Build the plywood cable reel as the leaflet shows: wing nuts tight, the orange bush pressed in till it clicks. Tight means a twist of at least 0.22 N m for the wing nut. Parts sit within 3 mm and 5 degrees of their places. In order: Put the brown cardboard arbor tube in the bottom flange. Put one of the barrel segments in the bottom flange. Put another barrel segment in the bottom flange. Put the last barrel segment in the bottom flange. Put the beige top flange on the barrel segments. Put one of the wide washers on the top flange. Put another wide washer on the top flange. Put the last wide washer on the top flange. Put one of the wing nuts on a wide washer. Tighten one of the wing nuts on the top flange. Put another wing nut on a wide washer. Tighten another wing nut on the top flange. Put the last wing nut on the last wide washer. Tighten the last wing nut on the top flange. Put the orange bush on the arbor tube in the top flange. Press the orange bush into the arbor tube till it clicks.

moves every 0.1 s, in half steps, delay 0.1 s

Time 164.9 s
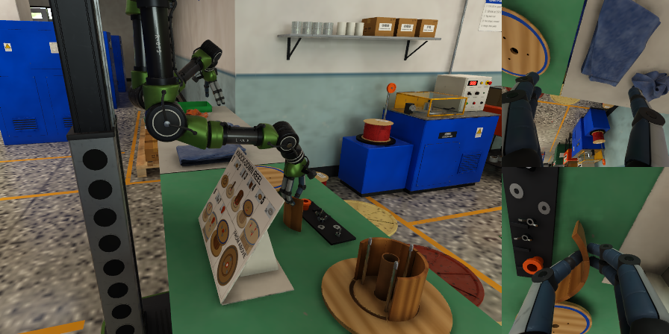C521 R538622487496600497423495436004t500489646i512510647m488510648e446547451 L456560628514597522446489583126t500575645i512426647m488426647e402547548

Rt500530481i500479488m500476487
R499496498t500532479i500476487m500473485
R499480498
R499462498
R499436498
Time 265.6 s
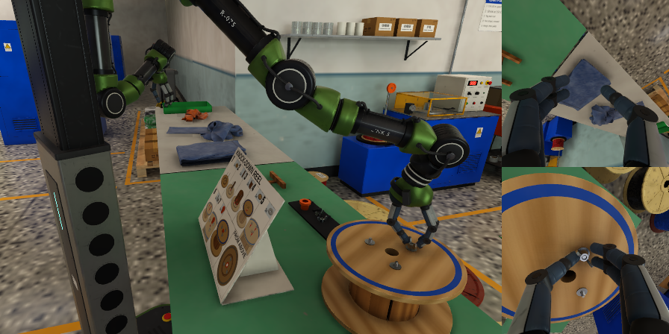C521 R600608411517597485573477435015t500483646i512515647m488516647e523521425 L402560605505597525419489558045t500532646i512469646m488469646e380547511

R490466497500392500500
R488468499500358500500
R488476499500346500500
R488486497499344502500t500499500
R489494495498344501500
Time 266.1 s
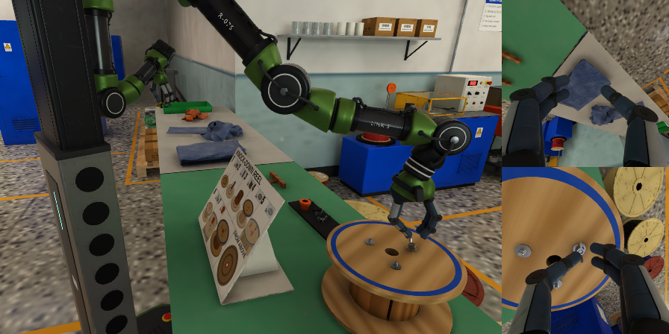C521 R599602411524597501597476502013t500485645i512515647m488516647e521523426 L402560605505597525419489558045t500532646i512469646m488469646e380547511

R489496493498342501500
R491496494498342501500t500499500
R492496492498342501500
R494498492498342501500
R496498491498342499500
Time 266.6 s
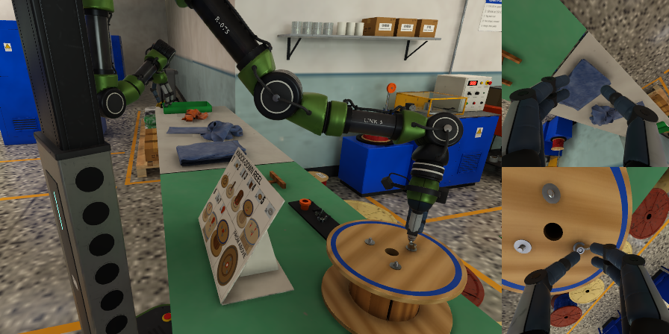C521 R598602410510597522542476588015t500484645i512515647m488516647e517527428 L402560604505597525419489558045t500532646i512469646m488469646e380547511

R498498491498342499500
R500500492499342498500
R502510492499342498500
R503524495497358497500
R501528496497440497500
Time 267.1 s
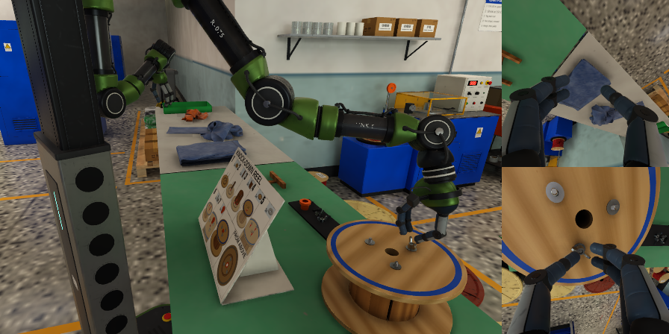C521 R598603409485597519441476577015t500484645i512515647m488516647e513530428 L402560604505597525419489558045t500532646i512469646m488469646e380547511

R496530499499536498500
R491518502501608498500
R489510503501642498500
R491502504498654499500
R493500504498658501500t500501500
